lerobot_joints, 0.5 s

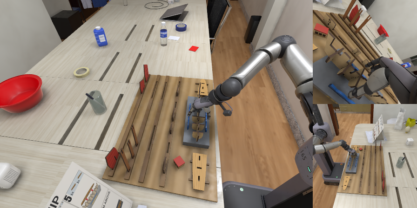R joints 144 76 29 134 -122 -58 68, 432 -215 107, -1 0 -100, 100 -4 -1, 52, tips 13 -5 104, 12 84 105, 5 36 62, -8 34 55. Torso joints 690. Base. Camera 495 294 711, 17 -66 -73, -98 -20 -5
{"j1.pos": 143.6, "j2.pos": 76.0, "j3.pos": 29.0, "j4.pos": 134.4, "j5.pos": -122.2, "j6.pos": -58.4, "j7.pos": 68.1, "grip.pos": 65, "thumb_x.pos": 12.8, "thumb_y.pos": -5.0, "thumb_z.pos": 104.3, "index_x.pos": 12.4, "index_y.pos": 83.6, "index_z.pos": 105.3, "middle_x.pos": 5.3, "middle_y.pos": 36.4, "middle_z.pos": 61.8, "ring_x.pos": -8.4, "ring_y.pos": 33.6, "ring_z.pos": 54.9, "t1.pos": 689.8, "forward.pos": 0.0, "left.pos": 0.0, "turn_left.pos": 0.0}

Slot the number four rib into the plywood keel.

{"j1.pos": 140.2, "j2.pos": 61.5, "j3.pos": 35.3, "j4.pos": 131.0, "j5.pos": -117.3, "j6.pos": -72.1, "j7.pos": 98.8, "grip.pos": 65, "thumb_x.pos": 12.9, "thumb_y.pos": -5.2, "thumb_z.pos": 104.4, "index_x.pos": 12.5, "index_y.pos": 83.6, "index_z.pos": 105.4, "middle_x.pos": 5.3, "middle_y.pos": 36.7, "middle_z.pos": 61.5, "ring_x.pos": -8.5, "ring_y.pos": 33.5, "ring_z.pos": 55.7, "t1.pos": 689.8, "forward.pos": 0.0, "left.pos": 0.0, "turn_left.pos": 0.0}
